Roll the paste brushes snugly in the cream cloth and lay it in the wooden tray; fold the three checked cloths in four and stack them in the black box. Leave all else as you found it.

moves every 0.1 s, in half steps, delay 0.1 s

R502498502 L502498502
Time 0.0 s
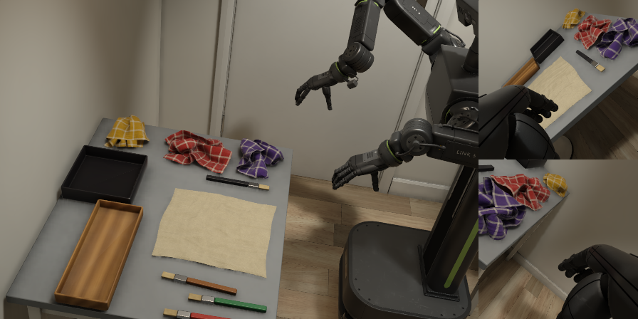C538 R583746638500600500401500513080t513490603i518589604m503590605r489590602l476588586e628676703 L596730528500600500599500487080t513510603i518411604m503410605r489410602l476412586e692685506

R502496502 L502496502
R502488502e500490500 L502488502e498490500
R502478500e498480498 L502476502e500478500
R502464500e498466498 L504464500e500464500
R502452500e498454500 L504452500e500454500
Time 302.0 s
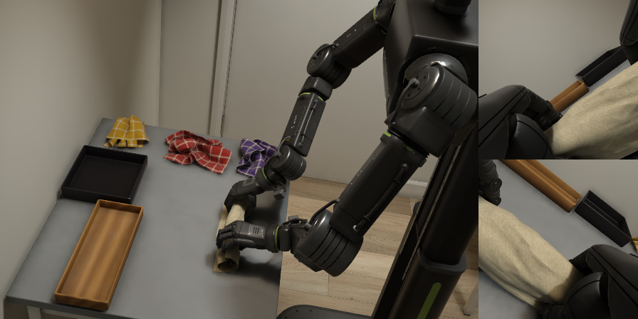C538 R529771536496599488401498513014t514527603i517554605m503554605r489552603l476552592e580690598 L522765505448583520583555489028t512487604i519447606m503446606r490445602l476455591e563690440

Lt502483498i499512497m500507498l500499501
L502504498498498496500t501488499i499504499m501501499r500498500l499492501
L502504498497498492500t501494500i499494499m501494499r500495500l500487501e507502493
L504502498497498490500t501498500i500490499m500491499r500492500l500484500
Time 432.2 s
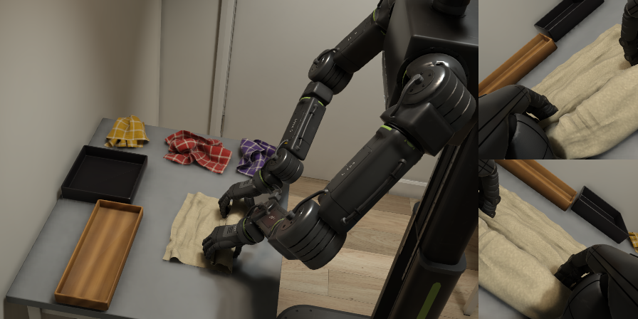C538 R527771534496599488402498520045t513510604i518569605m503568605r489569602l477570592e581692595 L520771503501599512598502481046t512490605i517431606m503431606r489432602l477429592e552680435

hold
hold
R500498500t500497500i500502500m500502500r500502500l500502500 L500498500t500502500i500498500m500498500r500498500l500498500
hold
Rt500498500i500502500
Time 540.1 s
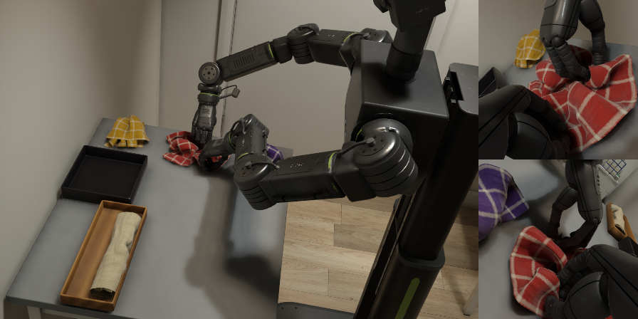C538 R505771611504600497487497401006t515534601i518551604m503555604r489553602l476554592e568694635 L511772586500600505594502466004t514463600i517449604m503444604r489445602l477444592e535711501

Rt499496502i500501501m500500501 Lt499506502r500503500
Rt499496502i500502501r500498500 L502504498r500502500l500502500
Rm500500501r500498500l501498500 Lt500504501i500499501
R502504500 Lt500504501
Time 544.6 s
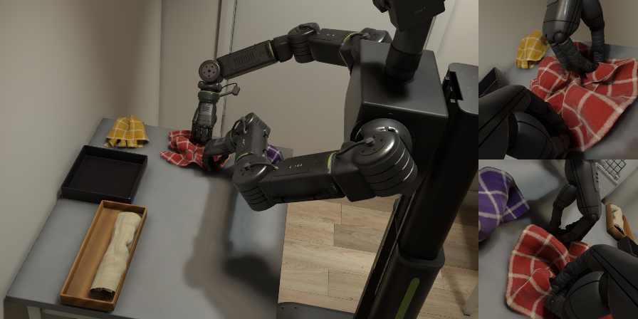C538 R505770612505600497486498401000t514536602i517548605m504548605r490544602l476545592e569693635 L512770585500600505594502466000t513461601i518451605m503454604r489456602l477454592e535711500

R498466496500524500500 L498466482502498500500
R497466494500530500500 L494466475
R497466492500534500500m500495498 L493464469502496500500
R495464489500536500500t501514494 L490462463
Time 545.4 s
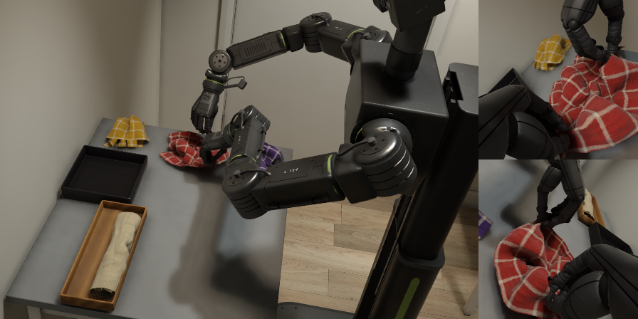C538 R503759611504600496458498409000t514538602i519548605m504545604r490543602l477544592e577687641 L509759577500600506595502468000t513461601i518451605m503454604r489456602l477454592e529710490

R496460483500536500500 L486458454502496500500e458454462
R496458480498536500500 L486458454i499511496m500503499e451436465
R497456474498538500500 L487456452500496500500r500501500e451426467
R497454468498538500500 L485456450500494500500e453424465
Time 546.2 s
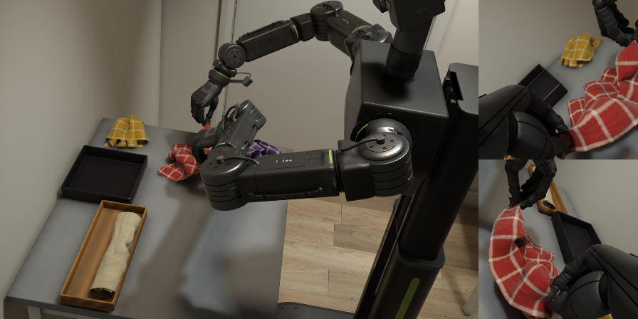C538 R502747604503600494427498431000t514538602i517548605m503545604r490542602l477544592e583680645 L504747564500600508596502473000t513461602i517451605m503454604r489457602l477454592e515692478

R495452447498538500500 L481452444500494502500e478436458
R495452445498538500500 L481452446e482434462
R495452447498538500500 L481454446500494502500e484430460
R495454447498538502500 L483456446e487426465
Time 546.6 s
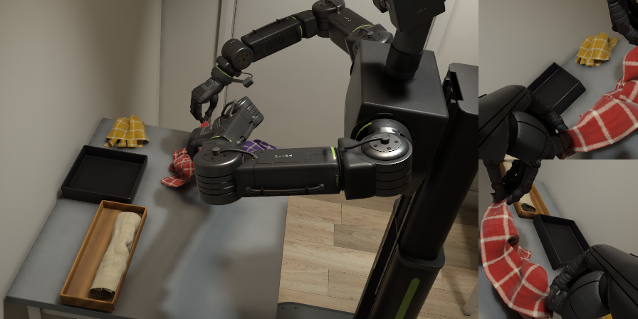C538 R501739596501600494414498450000t514538602i517548605m503545604r490542602l477544592e583677645 L501739554499600508597503476000t513461602i517451605m503454604r489457602l477454592e512682471

R495456449498538502500 L485456446500494500500e490422461
R495458451498536502500 L485458448500494500500e494424463
R497458453498536502500 L487460450500494502500e495428467
R497458453498534504500 L487460450500494502500e501428468
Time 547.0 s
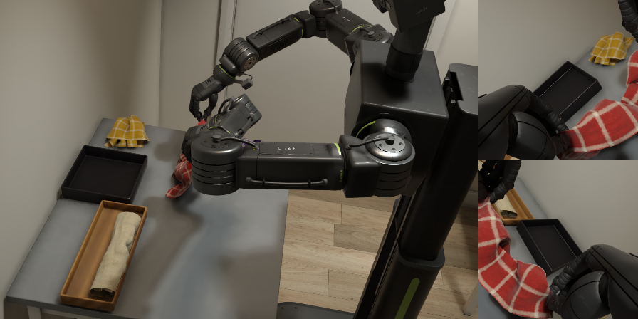C538 R500732588499600493405497468000t514538602i517548605m503545604r490542602l477544592e580678644 L498732546498600508598504479000t513461602i517451605m503454604r489457602l477454592e510670464

R499460454500534504500 L487462450500494502500e505428472
R499462454500534504500e457506484 L487462450500494502500e507428471
R501464454500534502500 L487464452500494502500e511426475
R501464452500534502500 L489464453500492502500e513430475
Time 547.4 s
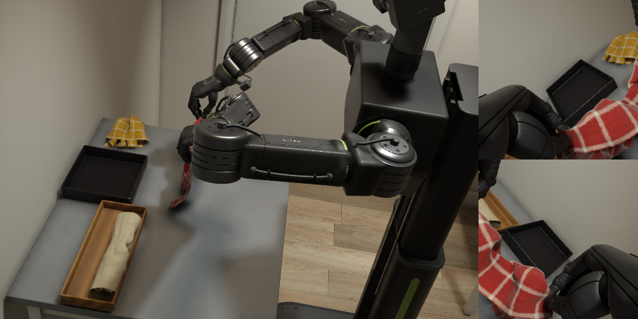C538 R499726581496600492401495486000t514538602i517548605m503545604r490542602l477544592e575679643 L496726539496600508598505482000t513461602i517451605m503454604r489457602l477454592e510659459

R501466454500534502500 L489466453e515440475
R501466452500532504500t501514494 L489466453500492502500
R502472460500528504500e448500473 L492472461
R503480472 L495482473500496502500
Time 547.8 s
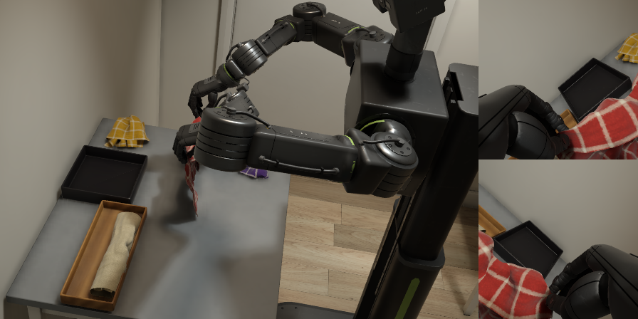C538 R498721574494600493400494505000t514538602i517548605m503545604r490542602l477544592e567680639 L494721532495600508599506485000t513461602i517451605m503454604r489457602l477454592e512649455

hold
Rl500499500
Rm500497499
hold
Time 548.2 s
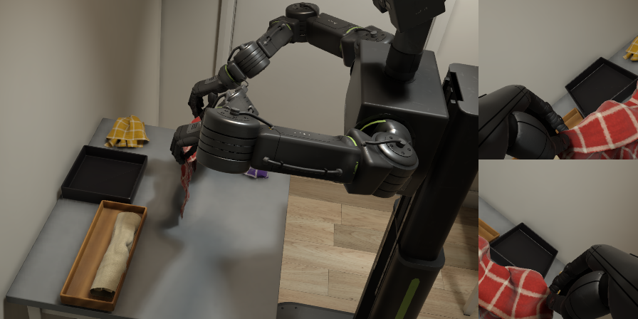C538 R498719571492599493401493513000t514538602i517549606m503545604r490542602l477544592e563679637 L493719528494600508599507487000t513461602i517451605m503454604r489457602l477454592e513647452

hold
Ri500486495r500499500
hold
hold
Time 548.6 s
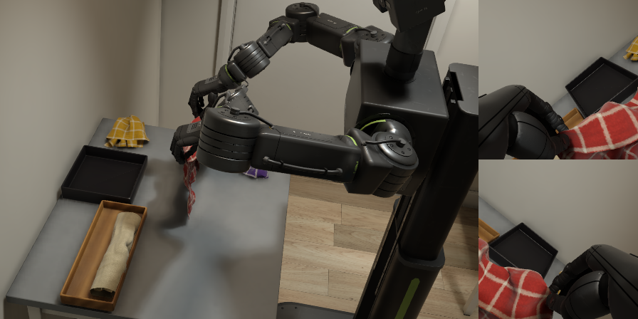C538 R498719571492599493401493512000t513538602i517549606m503545604r490542602l477543592e563679637 L493719528494600508599507487000t513461602i517451605m503454604r489457602l477454592e513647452

Rt501514493
hold
Rt501515493
hold
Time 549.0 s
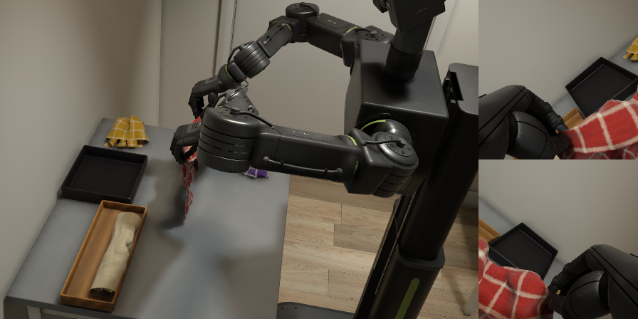C538 R498719571492599493401493512000t514538603i518548606m503545604r490541602l477543592e563679637 L493719528494600508599507487000t513461602i517451605m503454604r489457602l477454592e513647452

hold
Rm501497499
hold
hold
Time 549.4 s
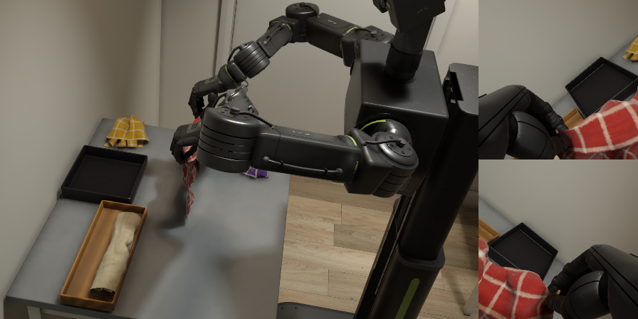C538 R498719571492599493401493512000t514538603i518548606m503545604r490541602l477543592e563679637 L493719528494600508599507487000t513461602i517451605m503454604r489457602l477454592e513647452

hold
hold
hold
hold
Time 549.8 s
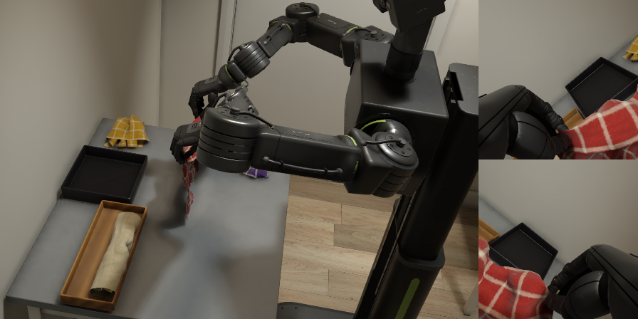C538 R498719571492599493401493512000t514538603i518548606m504545604r490541602l477543592e563679637 L493719528494600508599507487000t513461602i517451605m503454604r489457602l477454592e513647452

hold
hold
hold
hold
hold
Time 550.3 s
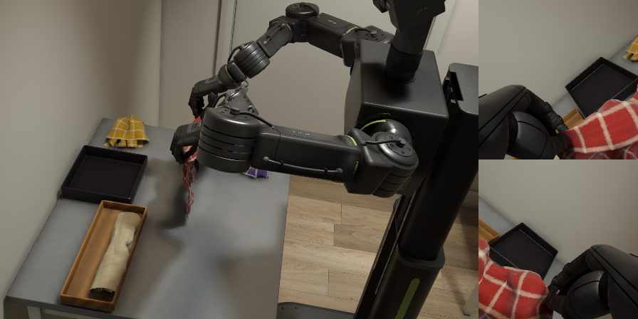C538 R498719571492599493401493512000t514538603i518548606m504545604r490541602l477543592e563679637 L493719528494600508599507487000t513461602i517451605m503454604r489457602l477454592e513647452

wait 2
R502498500502500498500 L502498496
R504496502e498490502 L505496494498500500500e503484506
R506494505e498484502 L505494492e505476509
R507494507502500500500e500480504 L507492491e506472505
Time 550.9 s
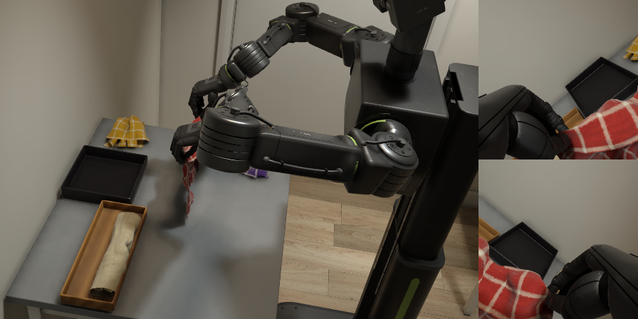C538 R499719571493600494401493512000t514538603i518548606m504545604r490541602l477543592e563679637 L493719528494600508599507487000t513461602i517451605m503454604r489457602l477454592e513646452

R507492507504500500500e500480504 L507492491498500502500e506476505
R507492507e500480502 L507492489
R507492507e502480502 L505494488496500502500
R507492507502502498500e500480502 L505492488
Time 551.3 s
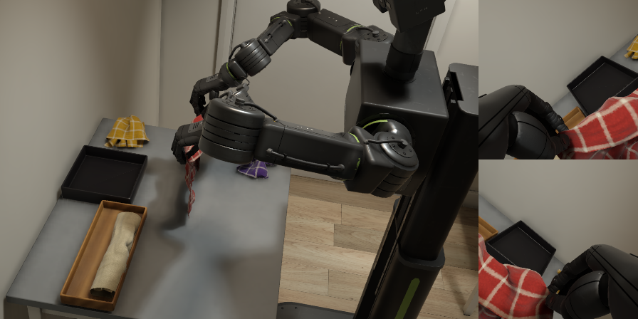C538 R499718572493600495401493512000t514538603i518548606m504545604r490541602l477543592e563676638 L493718527494600507599507487000t513461602i517451605m503454604r489457602l477454592e514642453

R507492507504502498500e500478504 L505492488
R507492507e500482502 L505492488498500500500
R506494505e500484502 L505494490498500500500
hold
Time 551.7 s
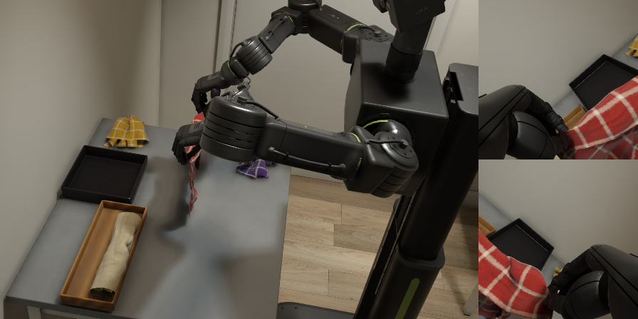C538 R500717574493600497401494513000t514538603i518548606m504545604r490541602l477543592e564673638 L494717525494600505599507487000t513461602i517451605m503454604r489457602l477454592e515641452

hold
R502498500
L502498498
hold
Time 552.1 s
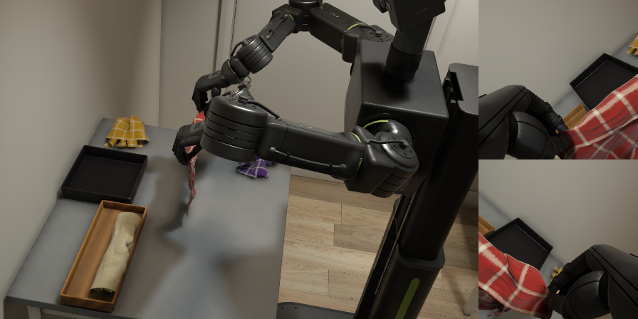C538 R500716574493600498401494513000t514538603i518548606m504545604r490541602l477543592e564671639 L494716525494600504599507487000t513461602i517451605m503454604r489457602l477454592e515641452

hold
hold
hold
hold
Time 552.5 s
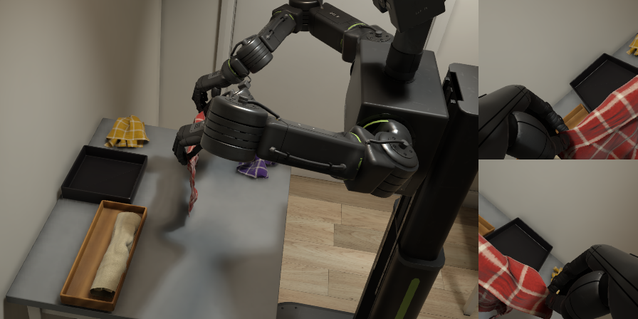C538 R500716574493600498401494513000t514538603i518548606m504545604r490541602l477543592e564671639 L494716525494600504599507487000t513461602i517451605m503454604r489457602l477454592e515641451

hold
hold
hold
hold
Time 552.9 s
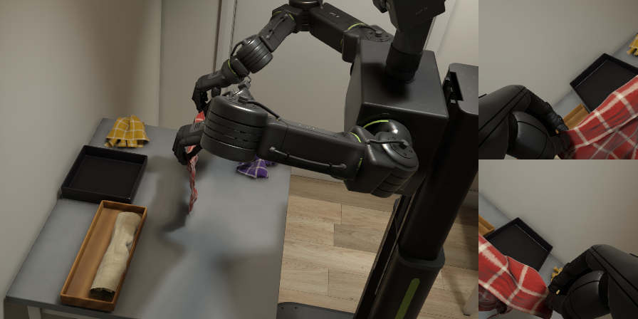C538 R500716574493600498401494513000t514538603i518548606m504545604r490541602l477543592e564671639 L494716525494600504599507487000t513461602i517451605m503454604r489457602l477454592e515641451

hold
hold
hold
hold
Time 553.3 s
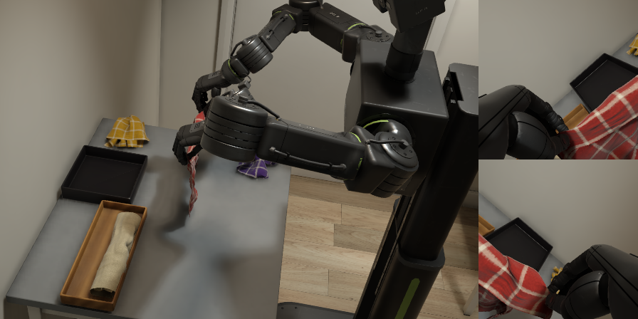C538 R500716574493600498401494513000t514538603i518548606m504545604r490541602l477543592e564671639 L494716525494600504599507487000t513461602i517451605m503454604r489457602l477454592e515641451

hold
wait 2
R502500498e498498498 L502500498e498500504
Re498494498 Le496498504
Re498490498 Le493494505
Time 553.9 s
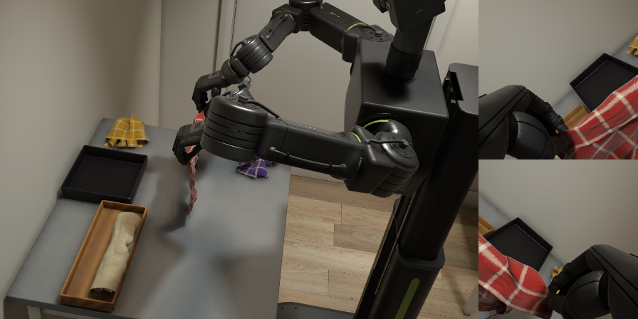C538 R500717574493600498401494513000t514538603i518548606m504545604r490541602l477543592e564671639 L494716525494600504599507487000t513461602i517451605m503454604r489457602l477454592e515640452

Re498486498 Le493492507
Re498482498 L502500498e491490509
Re498480498 Le491490509
R502500498e498476496 Le489488511
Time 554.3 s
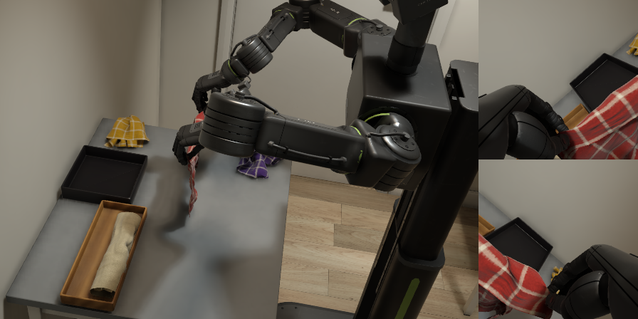C538 R500717574493600498401494513000t514538603i518548606m504545604r490541602l477543592e564669639 L494716525494600504599507487000t513461602i517451605m503454604r489457602l477454592e514639452

Re498474496 Le489486511
Re498470496 L502500498e489484513
Re499470494 Le489484513
Re499468494 Le490484515
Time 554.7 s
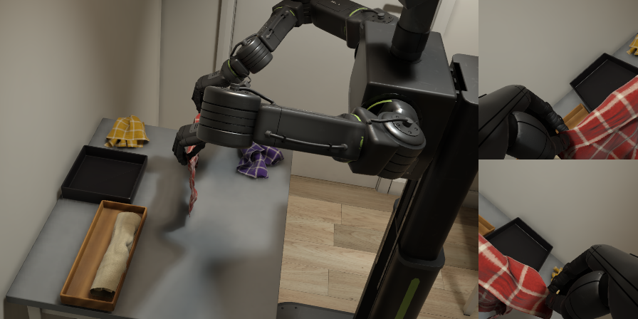C538 R500717574493600498401494513000t514538603i518548606m504545604r490541602l477543592e564665638 L494716525494600504599507487000t513461602i517451605m503454604r489457602l477454592e512637454

Re499468494 Le490484515
Re497466492 Le493484513
Re497468492 Le493484513
Re497468492 Le495486514
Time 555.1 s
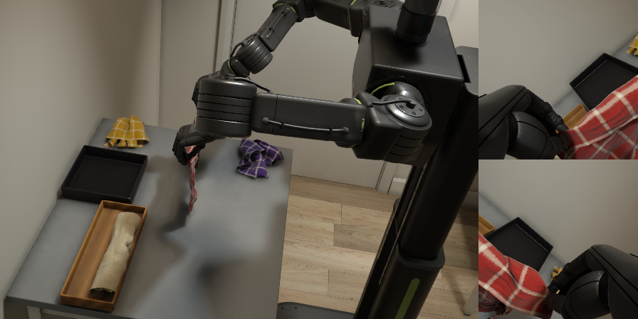C538 R500717574493600498401494513000t514538603i518548606m504545604r490541602l477543592e564660637 L494717525494600504599507487000t513461602i517451605m503454604r489457602l477454592e511634456

Re497470492 Le495486512
Re497470492 L502498498e497486512
Re497472490 Le497486512
Re497472492 Le499486512
